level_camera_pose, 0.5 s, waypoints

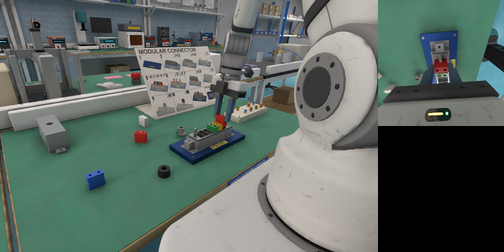R 120 258 644, -11 99 -9, 66 0 -75, 35. Base. Camera 346, 2 42 91, 100 -4 0
R530564411489599491566500425035 B500500500

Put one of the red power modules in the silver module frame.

R530570411489599491566500425000
